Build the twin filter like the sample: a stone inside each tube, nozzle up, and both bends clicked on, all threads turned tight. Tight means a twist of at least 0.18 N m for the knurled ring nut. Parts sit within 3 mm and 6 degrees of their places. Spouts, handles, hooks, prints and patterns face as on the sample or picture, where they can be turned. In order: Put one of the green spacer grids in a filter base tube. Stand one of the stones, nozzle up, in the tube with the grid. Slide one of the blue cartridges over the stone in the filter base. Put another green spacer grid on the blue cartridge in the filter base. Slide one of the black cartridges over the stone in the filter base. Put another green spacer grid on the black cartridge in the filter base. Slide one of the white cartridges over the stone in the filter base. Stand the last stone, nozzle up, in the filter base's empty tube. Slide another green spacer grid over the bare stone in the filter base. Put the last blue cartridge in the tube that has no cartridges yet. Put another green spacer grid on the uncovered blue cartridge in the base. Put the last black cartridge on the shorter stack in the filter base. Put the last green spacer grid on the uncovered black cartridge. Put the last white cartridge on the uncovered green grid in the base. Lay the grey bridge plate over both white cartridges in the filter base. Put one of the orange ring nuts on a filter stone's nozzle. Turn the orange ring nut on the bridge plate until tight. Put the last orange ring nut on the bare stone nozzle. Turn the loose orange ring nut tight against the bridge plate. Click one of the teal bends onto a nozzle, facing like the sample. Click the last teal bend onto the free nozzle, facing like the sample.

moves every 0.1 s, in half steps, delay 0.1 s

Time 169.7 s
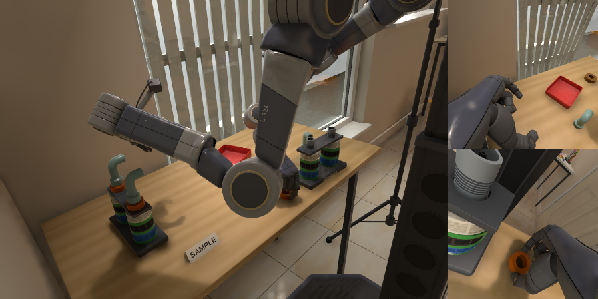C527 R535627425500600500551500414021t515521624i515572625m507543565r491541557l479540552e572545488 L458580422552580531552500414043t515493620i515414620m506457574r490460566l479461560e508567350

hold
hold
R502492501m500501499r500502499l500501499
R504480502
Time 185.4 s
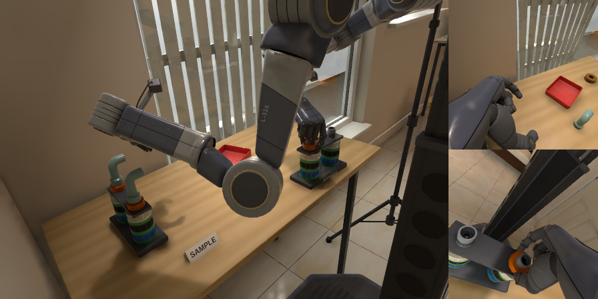C527 R556598443500600500548500412018t511524624i523570625m507544563r490542556l478541551e598533510 L458581422552580531552500414043t515493620i515414620m506457574r490460566l479461560e508567351

R504512500500554500500
R504510502500554500500i505472491
R505510502500554500500
R505510502501556498500e563508495
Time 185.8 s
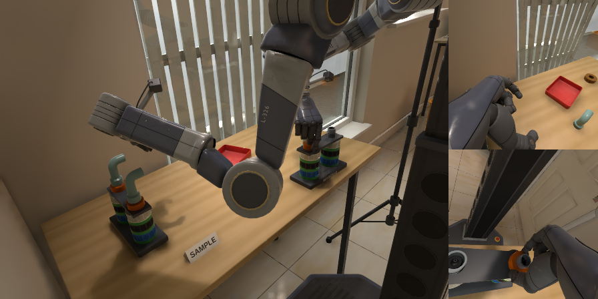C527 R556598443500600500510500401020t520523624i514571625m507545563r490543556l478541551e610534512 L458580422552580531552500414043t515493620i515414620m506457574r490460566l479461560e508567350

R505510502501556498500t501532489i505470490e560506494
R505512502500554500500e560508492
R505512502500554500500
R505512502501556498500
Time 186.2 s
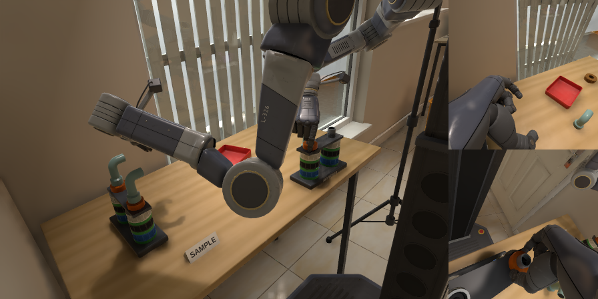C527 R556598443500600500469500405019t519524624i514571625m507545563r490543556l478541551e623535511 L458580422552580531552500414043t515493620i515414620m506457574r490460566l479461560e508567350

R505512502501556498500
R504512502500550500500
R504512502500532500500
Rt501532489i505469489
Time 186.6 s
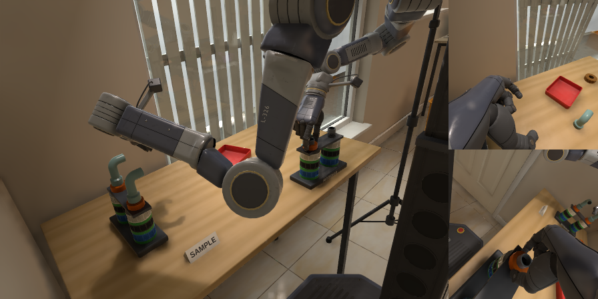C527 R556598443500600499436499423019t519524624i514571625m507545563r490543556l478541551e635539506 L458580422552580531552500414043t515493620i515414620m506457574r490460566l479461560e508567350

hold
hold
R504502502t500517496i503484496
R504496502503498499500t501500500i500500501
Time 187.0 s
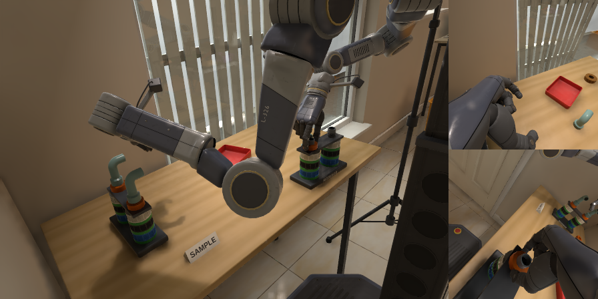C527 R556598443500600499434499425019t518524624i514571625m507545563r490543556l478541551e637540505 L458580422552580531552500414043t515493620i515414620m506457574r490460566l479461560e508567350

R504496502502484501500t500498500i500501500
R504498502500466500500t500497500i500502500
R502498501500444500500t499496500i500502499
R501498498500426500500t499494500i501503500m500499503r500499502l500499502
